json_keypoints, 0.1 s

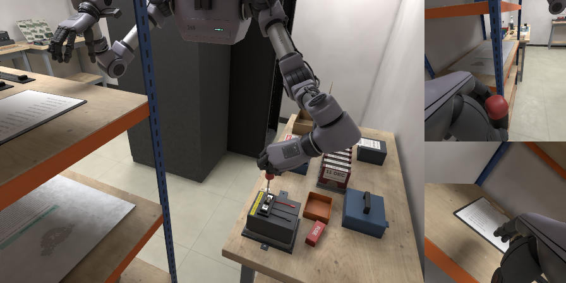R 536 -224 543, 26 -1 -97, 97 5 26, 96, tips 15 -12 123, 26 105 124, 5 106 125, -16 106 122, -40 102 103. L 490 390 292, -42 -28 -86, -52 85 -2, 25, tips 15 -26 124, 22 -66 125, 5 -65 125, -12 -43 56, -28 -40 51. Base. Camera 1144 476 755, -79 -33 -52, -39 92 0
{"right": {"points": [505.0, -221.9, 658.8, 479.9, -226.8, 528.0, 591.9, -220.5, 557.7], "thumb": [15.0, -12.0, 123.1], "index": [25.9, 105.4, 124.4], "middle": [5.0, 106.3, 125.3], "ring": [-16.1, 106.2, 121.7], "little": [-39.7, 102.0, 103.2]}, "left": {"points": [540.2, 423.0, 395.5, 478.0, 408.6, 291.5, 501.4, 370.7, 292.3], "thumb": [14.9, -25.8, 124.0], "index": [22.1, -65.8, 125.4], "middle": [5.0, -65.0, 125.0], "ring": [-11.8, -43.2, 55.8], "little": [-27.7, -39.8, 50.9]}, "base": [0.0, 0.0, 0.000]}

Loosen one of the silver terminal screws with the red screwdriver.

{"right": {"points": [505.0, -221.9, 658.9, 480.0, -226.8, 528.0, 591.9, -220.5, 557.8]}, "left": {"points": [540.7, 423.1, 386.5, 482.5, 402.2, 282.6, 498.0, 377.1, 283.1], "thumb": [19.6, -63.4, 108.1], "index": [20.1, -46.2, 118.3], "middle": [5.0, -46.6, 116.6], "ring": [-11.7, -43.2, 55.8], "little": [-27.5, -39.9, 50.9]}, "base": [-0.1, 0.0, 0.000]}
